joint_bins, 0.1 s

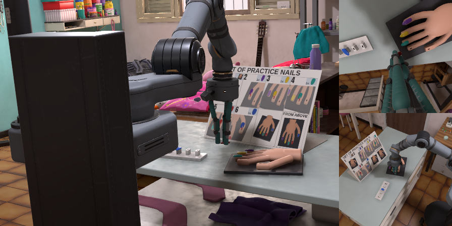R joints 20 -36 57 81 -10 49 -35, 627 76 89, -2 3 -100, 58 -81 -4, 17. Torso joints 851. Base. Camera -831 -757 577, 79 56 -23, 57 -82 -7

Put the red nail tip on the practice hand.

133 130 128 132 132 123 136 26 128 128 128 128
